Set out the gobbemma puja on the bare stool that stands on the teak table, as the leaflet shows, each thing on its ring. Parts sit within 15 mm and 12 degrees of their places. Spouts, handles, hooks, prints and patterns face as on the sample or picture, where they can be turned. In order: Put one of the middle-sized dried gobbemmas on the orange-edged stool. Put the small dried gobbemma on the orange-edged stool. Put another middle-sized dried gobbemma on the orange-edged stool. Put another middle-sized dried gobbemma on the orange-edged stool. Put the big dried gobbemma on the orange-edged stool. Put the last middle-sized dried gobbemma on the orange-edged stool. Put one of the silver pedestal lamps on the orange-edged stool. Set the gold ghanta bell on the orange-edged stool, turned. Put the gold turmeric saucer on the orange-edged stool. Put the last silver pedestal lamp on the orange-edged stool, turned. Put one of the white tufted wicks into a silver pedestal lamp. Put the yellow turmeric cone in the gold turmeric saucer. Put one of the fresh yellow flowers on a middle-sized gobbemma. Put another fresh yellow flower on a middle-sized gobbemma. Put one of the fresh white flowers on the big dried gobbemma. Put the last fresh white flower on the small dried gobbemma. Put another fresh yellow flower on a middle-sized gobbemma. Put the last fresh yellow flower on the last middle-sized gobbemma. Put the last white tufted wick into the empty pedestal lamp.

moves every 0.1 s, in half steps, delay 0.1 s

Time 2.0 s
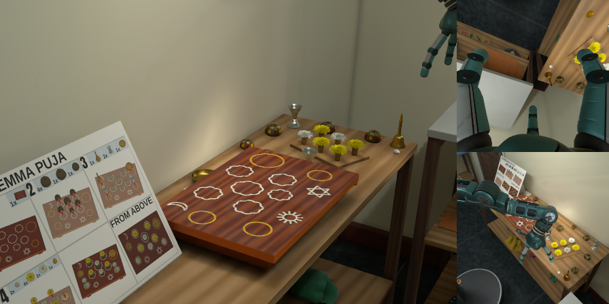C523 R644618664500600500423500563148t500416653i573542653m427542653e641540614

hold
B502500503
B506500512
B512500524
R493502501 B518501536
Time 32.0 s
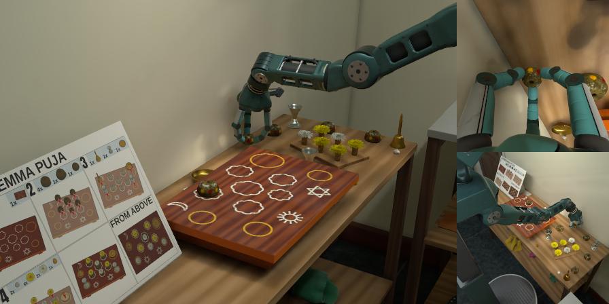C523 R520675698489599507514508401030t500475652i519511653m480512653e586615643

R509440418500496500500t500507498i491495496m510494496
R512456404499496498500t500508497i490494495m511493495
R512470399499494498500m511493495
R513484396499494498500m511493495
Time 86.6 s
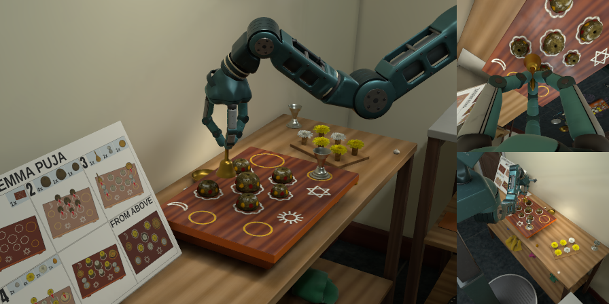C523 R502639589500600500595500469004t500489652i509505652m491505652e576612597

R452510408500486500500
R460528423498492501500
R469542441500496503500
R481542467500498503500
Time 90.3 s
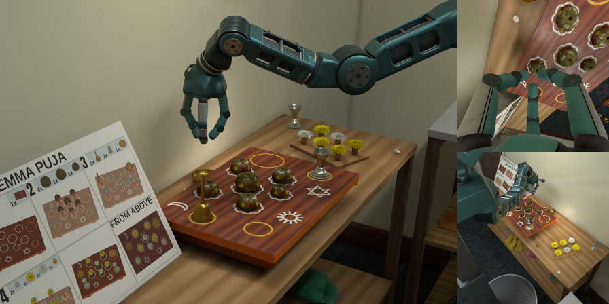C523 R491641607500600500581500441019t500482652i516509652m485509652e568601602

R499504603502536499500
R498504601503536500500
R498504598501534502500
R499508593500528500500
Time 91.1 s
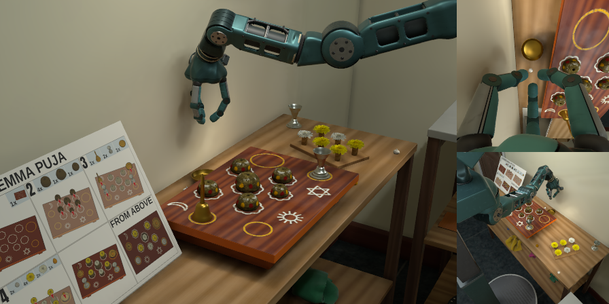C523 R490645645500600499552499415019t500482652i516509652m485509652e564592621

hold
hold
hold
hold
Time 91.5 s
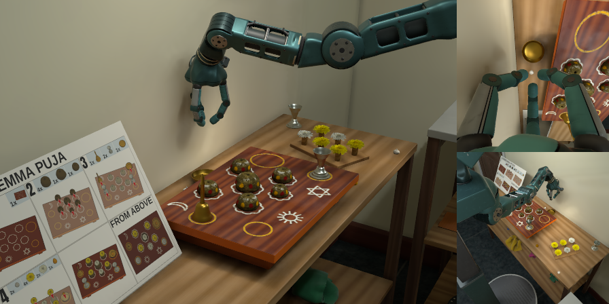C523 R490646645500600500552500415019t500482652i516509652m485509652e565593621

R500506500e500506500
R500520500e500520500
R500534500e500534500
R500544500e500540500
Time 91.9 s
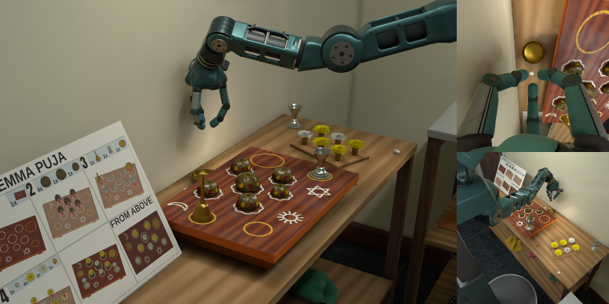C523 R490649645500600500552500415019t500482652i516509652m485509652e565595621

R500550500e500540500
R500544500e500538500
R500536500e500538500
R500536500e500538500
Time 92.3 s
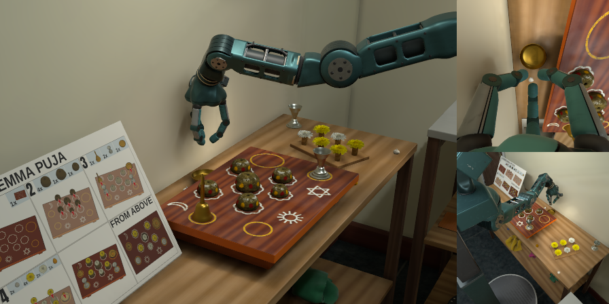C523 R490660645500600500552500415019t500482652i516509652m485509652e565603621

R500536500e500536500
R500536500e500536500
R500536500e500536500
R500536500e500536500
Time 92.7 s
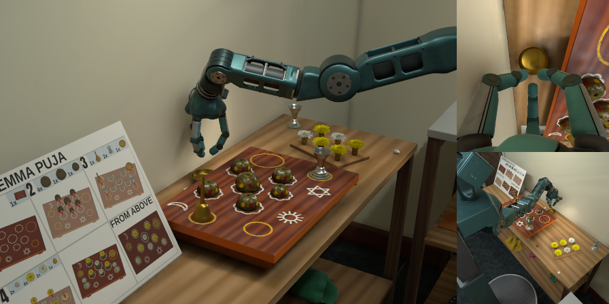C523 R490668645500600500552500415019t500482652i516509652m485509652e565612621

R500534500e498536501
R500534500e498538501
R500536500e500538500
R500530500e500536500
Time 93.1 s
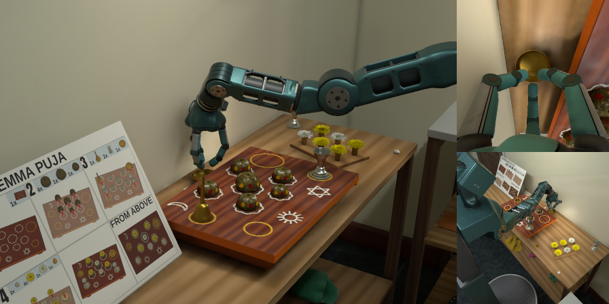C523 R490676645500600500552500415019t500482652i516509652m485509652e565620621

R500518500e498528501
hold
hold
hold
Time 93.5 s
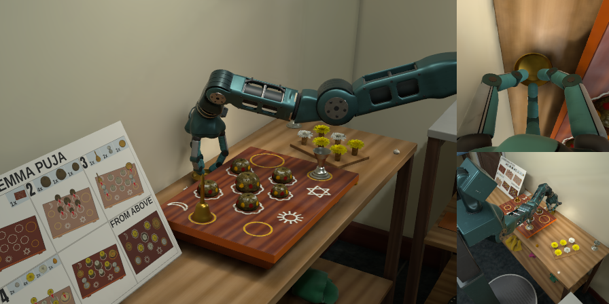C523 R490679645500600500552500415019t500482652i516509652m485509652e565626621

hold
R501514502
R502524503
R504526505
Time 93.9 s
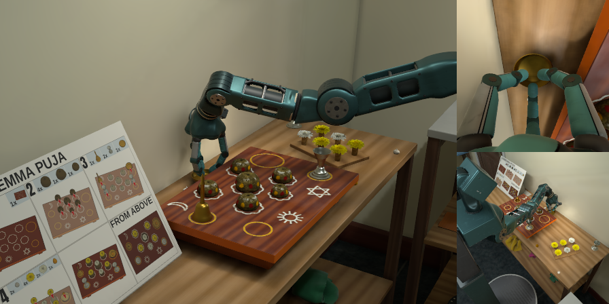C523 R490681645500600500552500415019t500482652i516509652m485509652e565626621

R504522505
R506514508
R507504512
R513500520
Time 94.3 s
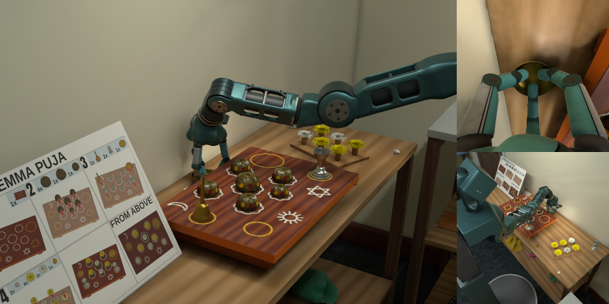C523 R491684647500600500552500415019t500482652i515509652m485509652e566627621

R519500529
R523502538
R526500543t500499500
R528500544
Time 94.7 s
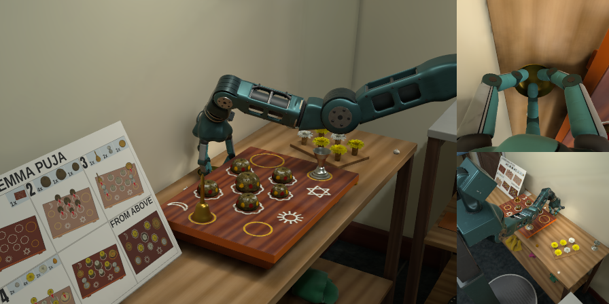C523 R495684654500600500552500415019t500482652i515509652m485509652e568632625

R526500543
R528502544
R529502543
R531500539
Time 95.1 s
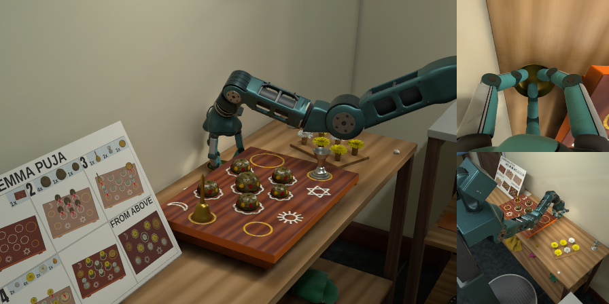C523 R502684663500600500552500415019t500482652i515509652m485509652e573638630

R535500537
R535500531t500500501
R535502524
R525502514
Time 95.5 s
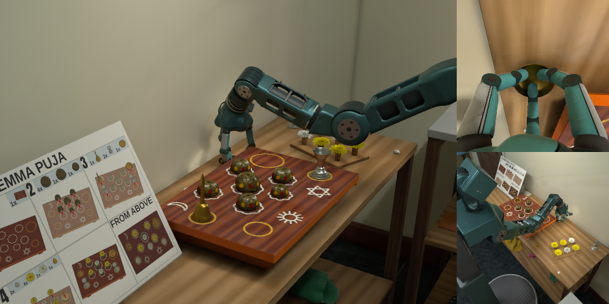C523 R509684671500600500552500415019t500482652i515509652m485509652e578643633

R516500508
R505492504i501501501
R499482498t500497500i503502501m497502500
R495476496t500492499i508504500m493504500
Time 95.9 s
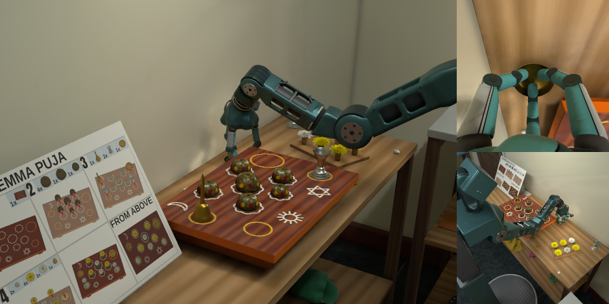C523 R512683672500600500552500415020t500482653i516509652m485509652e580646634

R495478496t500487500i512507500m488507500
Rt500484500i514508500m485508500
R500496500t500483500i516509500m484509500
Rt500483500i516509500m484509500
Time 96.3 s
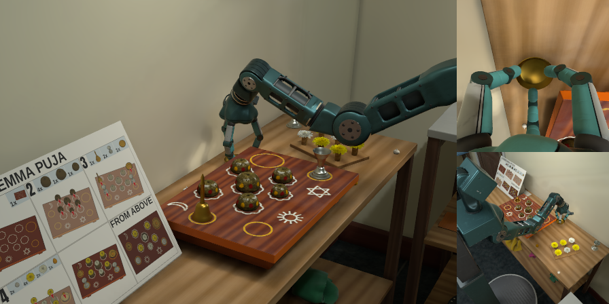C523 R511680672500600500552500415050t500466653i528516653m472516652e579644634

R500500500t500486500i513507500m487507500
Rt500492500
hold
R500502500
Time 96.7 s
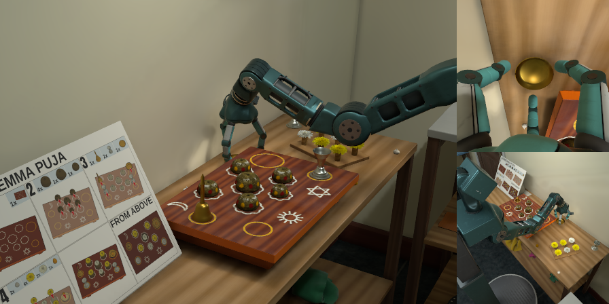C523 R511680672500600500552500415083t500450653i543525653m457525652e579644634

R500510497
R502518493t500503500i497499500m502499500
R501520494t500505500i496497500m504498500
R500518497t500505500
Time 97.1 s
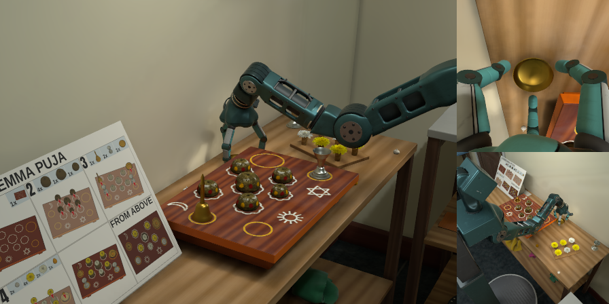C523 R512682671500600500552500415081t500451653i542524653m457525652e579645634

R500512500t500505500i496497500m504498500
R501506502t500505500i496497500m504498500
Rt500505500i496497500m504498500
Rt500505500i495497500m504497500
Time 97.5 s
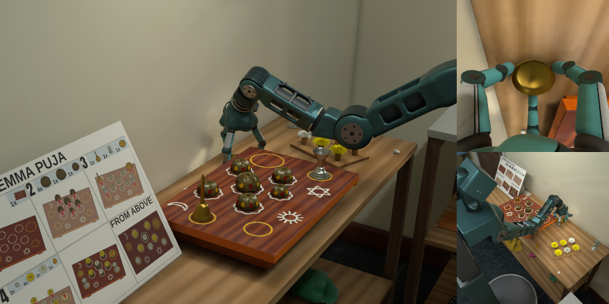C523 R512684671500600500552500415070t500458653i537522653m462522652e580646634

Rt500501500i499499500m501499500
Rt500504499i495497499m505497499
Rt500508498i490494497m510494498
Rt500510497i488493496m512493497
Rt500509498i488493497
R500492500
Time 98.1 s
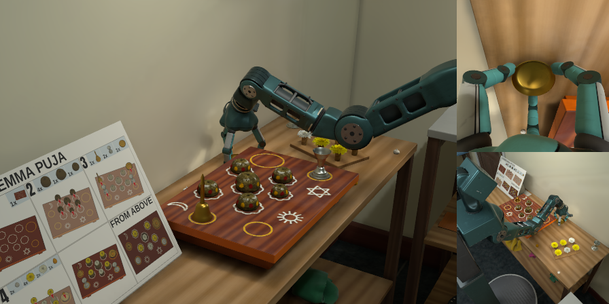C523 R512685671500600500552500415065t500460652i536521652m464521652e580646634

R500480500e500480500
R499466498e500462500
R500454500e500454500
R502446499e498454501
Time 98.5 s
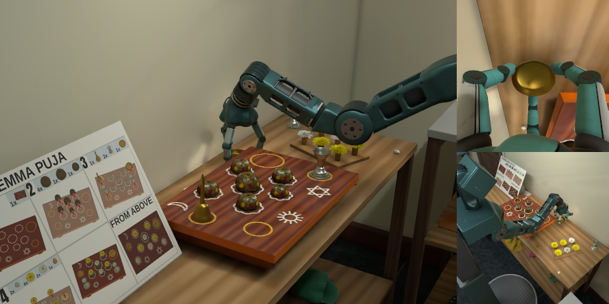C523 R511680671500600500552500415065t500460652i536520652m464521652e580642634

R500448500e498454501
R500454500e498456501
R500458500e500458500
R500458500e500458500
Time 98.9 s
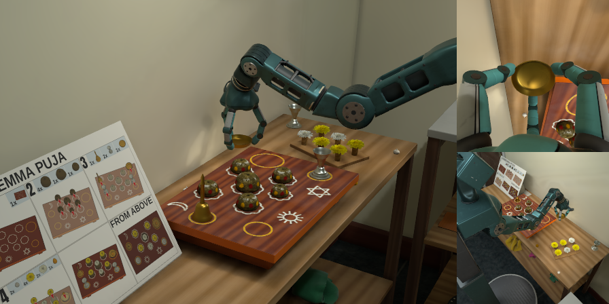C523 R512669671500600500552500415065t500460652i536520652m464521652e580632634

R500460500e500458500
R500458500e500458500
R500458500e500458500
R500458500e500458500
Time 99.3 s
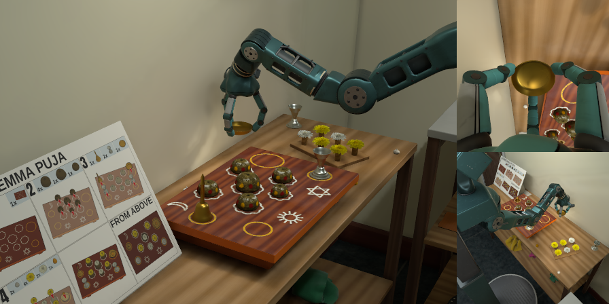C523 R512660671500600500552500415065t500460652i536520652m464521652e580622634

R500464500e500460500
R500476500e503466500
hold
hold
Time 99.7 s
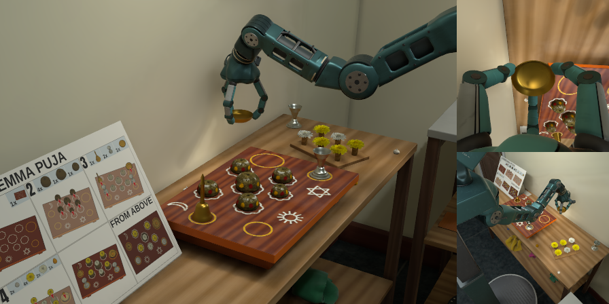C523 R511652671500600500552500415065t500460652i536520652m464521652e580614634

hold
R500496500
hold
hold
